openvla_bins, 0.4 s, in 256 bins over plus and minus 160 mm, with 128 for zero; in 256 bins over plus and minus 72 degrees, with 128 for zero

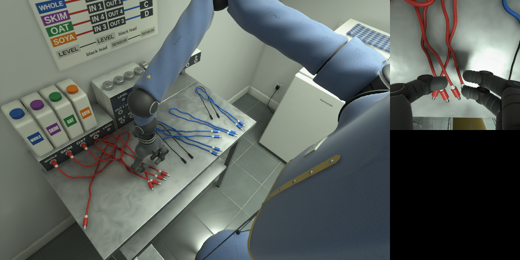R -188 144 949, -9 63 77, 71 -50 49, 24, tips 0 -24 159, 15 22 160, -15 22 160. Base. Camera 898, 10 -63 -77

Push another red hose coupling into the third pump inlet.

157 139 132 133 99 96 40 128 128 128 128 128 128 128 128 128 128 128 128
